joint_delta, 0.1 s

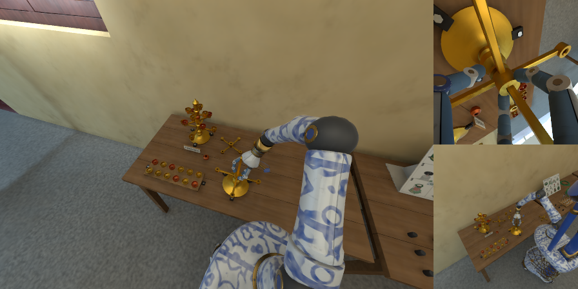R joints -11 47 13 99 21 55 -137, 401 255 120, -43 31 -85, -68 50 53, 40, tips 0 -40 146, 21 9 144, -20 8 144. Torso joints 546. Base. Camera 8 185 829, 57 28 -78, 44 -90 0

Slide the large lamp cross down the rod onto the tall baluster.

R500506500500498494499485t500500500i485497494m514498494 B500500500
